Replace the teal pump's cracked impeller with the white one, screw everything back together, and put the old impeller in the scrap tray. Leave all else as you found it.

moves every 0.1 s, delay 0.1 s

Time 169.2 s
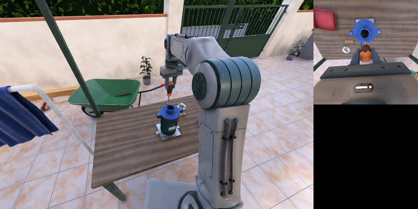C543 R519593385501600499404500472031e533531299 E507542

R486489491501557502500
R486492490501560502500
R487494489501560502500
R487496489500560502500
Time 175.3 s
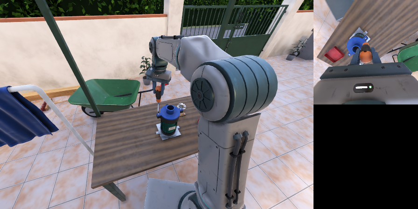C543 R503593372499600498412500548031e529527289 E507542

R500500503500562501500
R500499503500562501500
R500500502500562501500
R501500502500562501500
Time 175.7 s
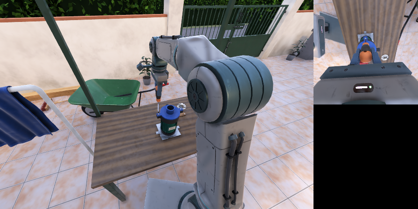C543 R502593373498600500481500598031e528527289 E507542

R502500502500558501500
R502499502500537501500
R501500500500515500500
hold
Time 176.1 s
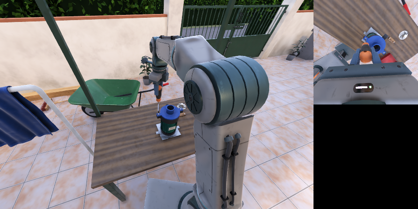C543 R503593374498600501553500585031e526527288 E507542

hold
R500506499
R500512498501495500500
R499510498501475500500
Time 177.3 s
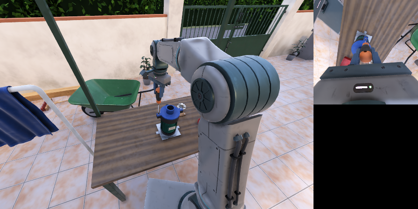C542 R503596372498600500424498565031e529527288 E507542

R501503499499436499500
R502503499499436499500
R502503499499436500500
R502503500499436499500
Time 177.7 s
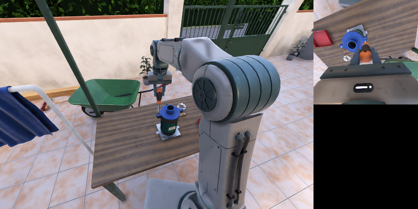C542 R504596372500600499402499481031e531527289 E507542

R502503501499436499500
R501503501499436499500
R501503502499436499500
R501503502499436499500
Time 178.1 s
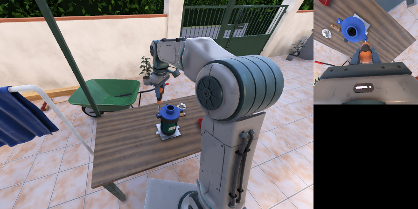C542 R505596372501600499453500411031e533527290 E507542

R500503502499436499500
R500503502499436498500
R499503501499436498500
R499503501499436499500
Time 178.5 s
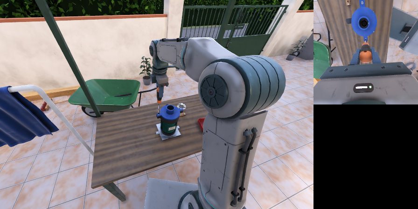C542 R505595373502600501540500408031e534527291 E507542

R499502501499441499500
R500497500
R501492500499498500500
R502491498500530500500
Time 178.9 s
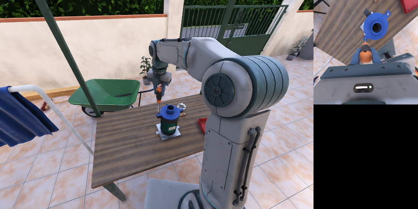C543 R504595374502600502591499459031e536527291 E507542

R502495498500550500500
R501499498500559501500
R501500498499561501500
R501499497499562501500
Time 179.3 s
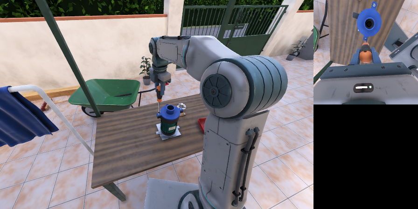C543 R505593373503600501553499415031e535527291 E507542

R500499498500562501500
R499500498500562501500
R499500497499562501500
R499500498499561501500
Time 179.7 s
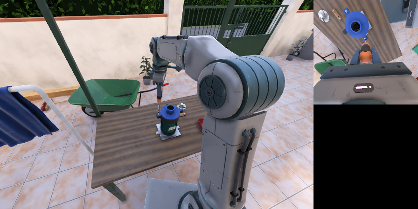C543 R505593372502600498469499405031e533527290 E507542

R498500499500561501500
R498500499500562501500
R498499499500562501500
R498499500499562501500
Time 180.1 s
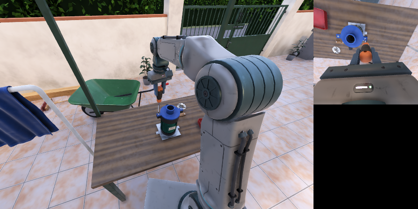C543 R504593371500600497407499463031e532527289 E507542

R498499500499562501500
R497500501500562501500
R498500501500562501500
R499499502500562501500
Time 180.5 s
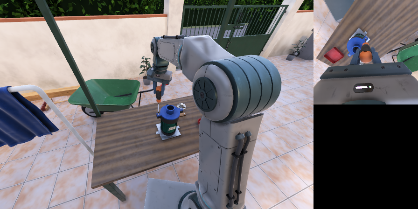C543 R503593371498600498412499548031e530527288 E507542

R499499502500561501500e492500497
R499500502500561501500
R499500502500562501500
R501500503500562501500
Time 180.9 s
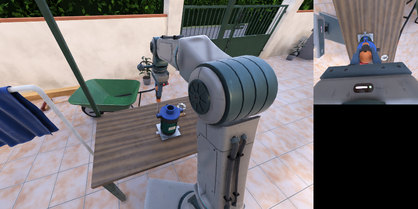C543 R502593372497600501480499598031e528527287 E507542

R502499502499558501500
R501500501500537501500
R500500500500515500500
hold
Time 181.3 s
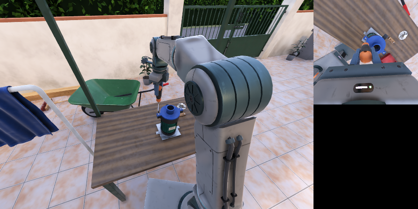C543 R503593373498600502552499585031e526527287 E507542

hold
R501506500500500500500
R501512500500496500500
R500510500500475500500
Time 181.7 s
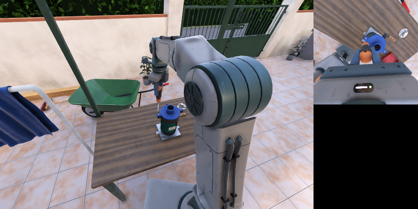C543 R503594373499600503554499584031e526527287 E507542

R499504499500453499500
R499503498500440499500
R500503497500436499500
R500503497500436499500
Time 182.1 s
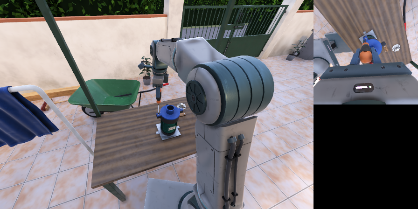C542 R503596373498600502503498600031e527527287 E507542

R501503497499436499500
R501503498499436499500
R502503498499436499500
R502503498499436499500
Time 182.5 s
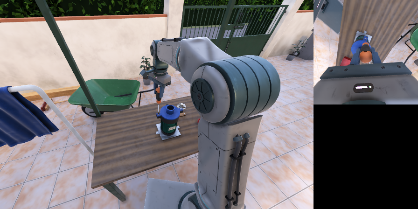C542 R503595372498600500424498565031e530527288 E507542

R502503498499436499500
R503503499499436499500
R503503499499436499500
R503503500499436499500
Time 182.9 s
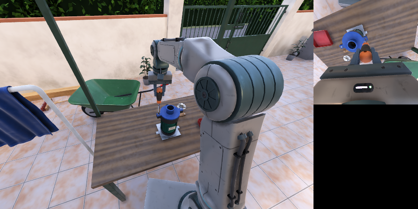C542 R504595371499600499402499481031e532527289 E507542

R502503500499436498500
R502503501499436498500
R502503501499436498500
R502503502498436498500
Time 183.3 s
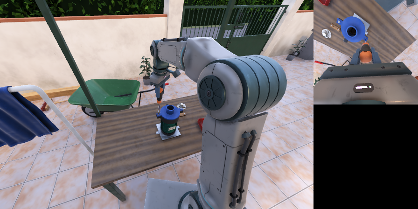C542 R505595372501600500453500412031e533527290 E507542

R501503502499436498500
R500503502499436498500
R500503502499436498500
R499503502499436498500
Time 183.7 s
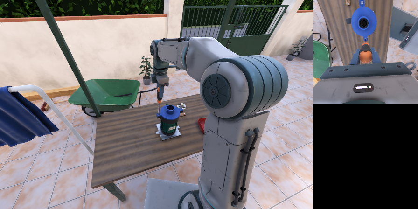C542 R505595373502600501540500408031e535527291 E507542

R499502501499441498500
R500497500
R501492499499498499500
R503491498499529500500
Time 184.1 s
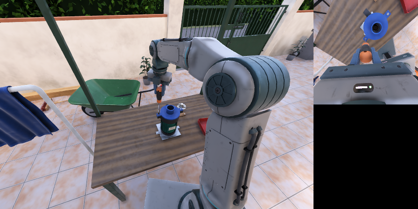C543 R504595374502600502591499459031e537527291 E507542

R502495498500550501500
R501499498500560501500
R501500498500561500500
R500500497499561500500
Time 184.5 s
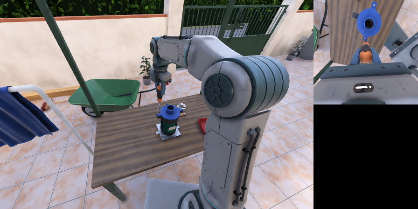C543 R505593373502600500553499415031e536527291 E507542

R500499497499562501500
R500500497500562501500
R499500497500562501500
R498500498500562501500
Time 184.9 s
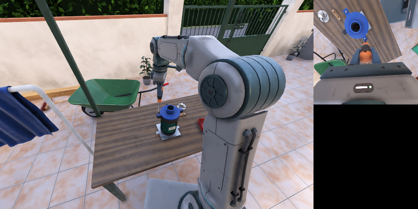C543 R505593372502600498469499405031e534527290 E507542

R498499499500562501500e493500497
R497499499499561501500
R497499499499561501500
R498500500500562501500
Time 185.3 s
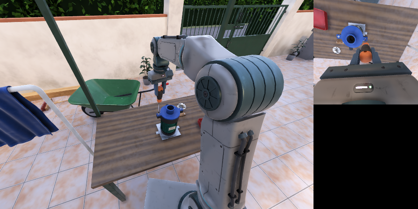C543 R504593371499600497407498463031e532527289 E507542

R498500501500562501500
R497499501500562501500
R498500502500562501500
R499500502500562501500
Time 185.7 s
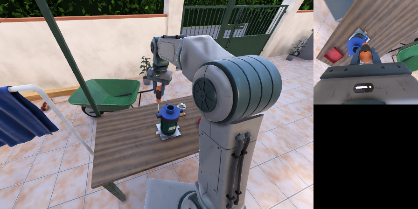C543 R503593371498600499412499548031e530527288 E507542

R499499502499562501500
R499499503499561501500
R500500503500561501500
R501500502500562501500
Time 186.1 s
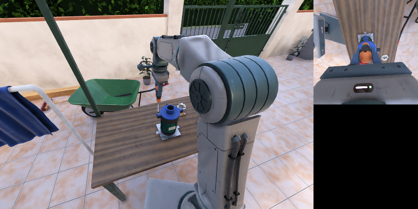C543 R502593372497600500480499598031e528527288 E507542

R502499502500558501500
R501500502500538500500
hold
hold
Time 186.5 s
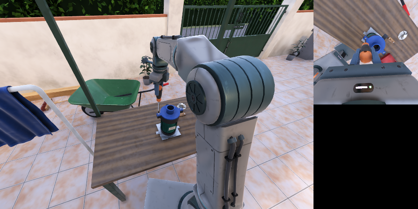C543 R503593373498600502552499585031e527527287 E507542

R501499499500500500500
hold
R500501500
R500506500
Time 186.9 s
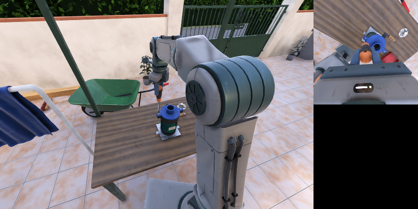C543 R503593373499600503554498584031e527527287 E507542

R499511500500496500500
R499509498500475500500
R499504498500453500500
R499503498500440499500
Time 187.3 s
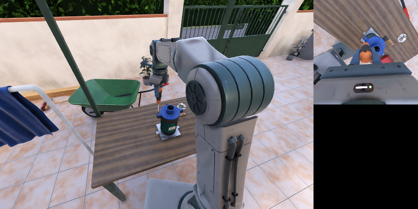C542 R503595373498600503535498594031e527527287 E507542

R499503498500437499500
R500503497500436499500
R501503497500436500500
R501503498499436500500
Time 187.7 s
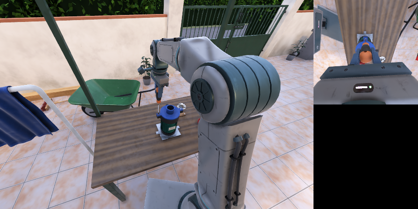C542 R503595372497600501450498586031e529526288 E507542

R501503498499436499500
R501503498499435499500
R502503498499435500500
R502503499499436500500
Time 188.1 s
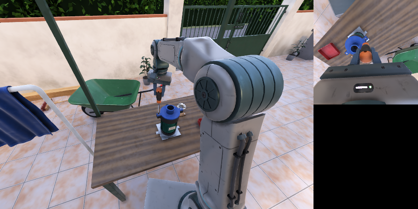C542 R504595372498600499401498514031e531527289 E507542

R502503499499436499500
R501503500499436499500
R501503500499436499500
R501503501498436499500
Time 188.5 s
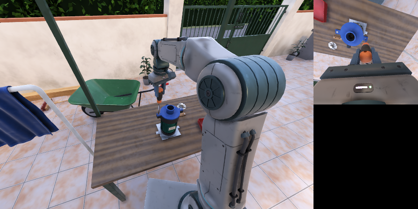C542 R505595372500600499427499432031e533527290 E507542

R501503501499436498500e500501504
R501504501499436498500
R500504501499436498500
R500504502498436498500
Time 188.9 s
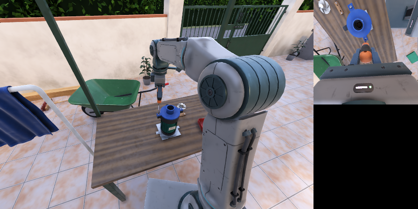C542 R505595373502600500508500400031e534527290 E507542

R500504502498436498500
R499504501499436499500
R499503500499441499500
R500497500499467499500
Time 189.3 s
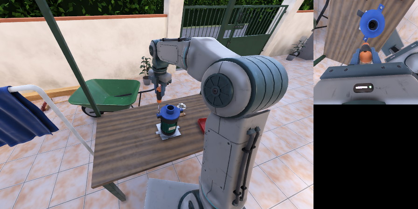C542 R504595374502600502582500443031e536527291 E507542

R501492499499498499500
R502491498499530500500
R501495498500550500500
R501499499499559501500
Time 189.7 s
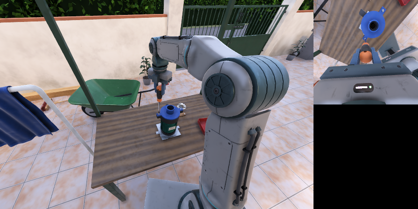C542 R505593373503600501577499436031e536527291 E507542

R500500498499561501500
R501500497500562501500
R500500497500562500500
R499500497499562501500
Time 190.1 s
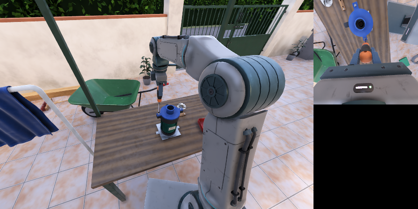C543 R505593372502600499501498400031e534527291 E507542

R499500498499562501500
R499500498499561501500
R498499498500561501500
R498499499500562501500
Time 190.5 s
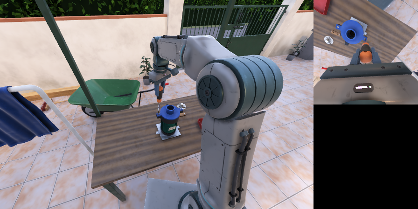C543 R504593371500600497424498435031e533527290 E507542

R498499500499562501500
R498500500499562501500
R498500501500562500500
R498499501500562500500
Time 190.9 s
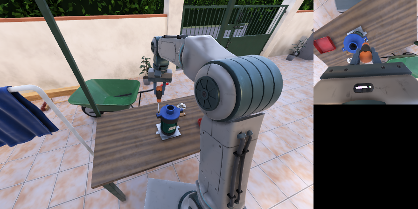C543 R504593371497600497401498517031e532527289 E507542

R498499501500561501500
R498500502500561501500
R499500502500562501500
R499499502500562501500
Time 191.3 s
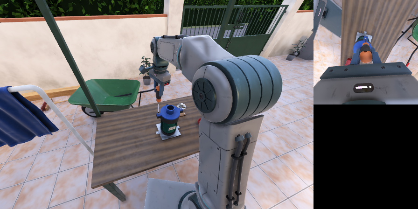C543 R503593372497600500449498586031e530526288 E507542

R500499502500562501500
R501500502500562501500
R501500502500558501500
R501500501500537501500e493501499
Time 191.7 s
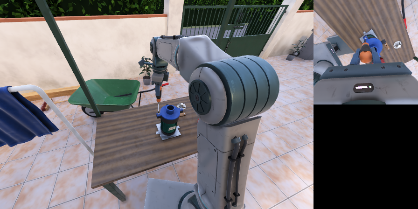C543 R503593373498600503534498594031e528526287 E507542

R500499501500515500500
R500500500
hold
R501501500
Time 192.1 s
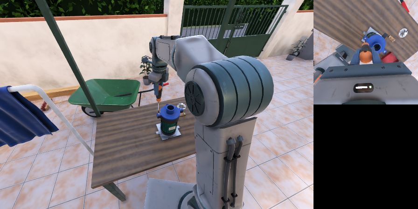C543 R503593373499600503554498584031e526527287 E507542

R500506500
R500511500499496500500
R499509500499475500500
R499504499500453500500
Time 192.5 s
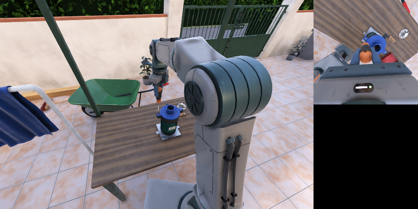C542 R503595373499600502550499587031e526527287 E507542

R499503498500440499500
R499503498500437500500
R500503498500436500500
R500503497500436500500
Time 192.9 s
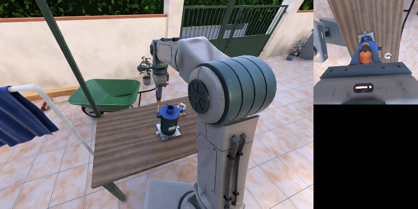C542 R503595373498600501470499595031e528527288 E507542

R500504497500436500500
R501504498500436500500
R501503498499435500500
R501504499499435499500
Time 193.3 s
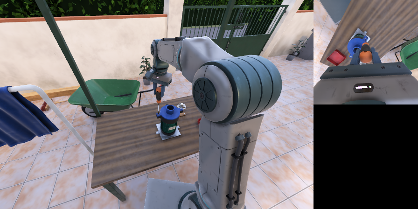C542 R503595372498600499407498536031e530527288 E507542

R501504499499436499500
R502504499499436499500
R502504500498436499500
R502504500498436499500
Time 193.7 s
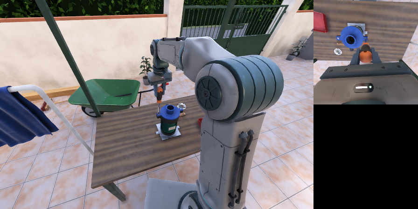C542 R504595372500600499414499449031e532527289 E507542

R502504501498436499500
R502504501499436499500
R501504501499436499500
R501504501499436498500
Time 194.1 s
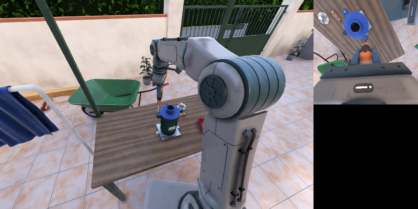C542 R505595373501600500486500401031e534527290 E507542

R500504502499436498500
R500504502499436498500
R499504502499436498500
R499503501499441498500
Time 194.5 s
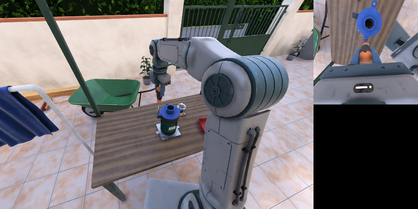C542 R505595373502600501568500427031e536527291 E507542

R500497501
R501492500499499499500
R502491498499530500500
R501495497500550501500
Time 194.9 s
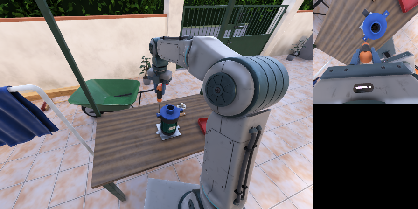C543 R505593374503600501587498451031e537527292 E507542

R502499498500559501500
R501500498499561500500
R500500497499562501500
R499500497500562501500
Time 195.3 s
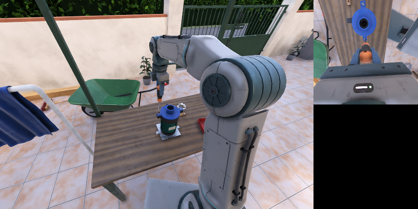C543 R505592373503600499523498403031e535527291 E507542

R500500497500562501500
R499500498499561501500
R498500498499561501500
R498499498499562500500
